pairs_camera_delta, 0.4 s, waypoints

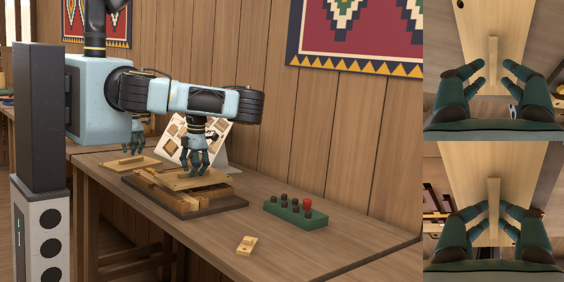R -59 102 1452, -6 97 22, 59 21 -78, 11, tips 18 -13 130, 19 14 130, -19 14 130, -19 -13 130. L -326 37 1798, -6 97 22, 76 19 -63, 29, tips 19 23 131, 19 -22 131, -19 -23 131, -19 23 132. Base. Camera 1313, 6 -97 -22

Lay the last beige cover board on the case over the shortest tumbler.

R: position x=-1 y=+18 z=+0 rotation rx=+2.1 ry=+0.2 rz=-0.4 grip=-11 thumb thumb_x=+0 thumb_y=+26 thumb_z=-15 index index_x=+0 index_y=-41 index_z=-30 middle middle_x=+0 middle_y=-41 middle_z=-32 ring ring_x=+0 ring_y=+40 ring_z=-29 | L: grip=-1 thumb thumb_x=+0 thumb_y=+0 thumb_z=+0 index index_x=+0 index_y=+0 index_z=+0 middle middle_x=+0 middle_y=+0 middle_z=+0 ring ring_x=+0 ring_y=+0 ring_z=+0 | base forward=+0 left=+0 turn_left=+0.0
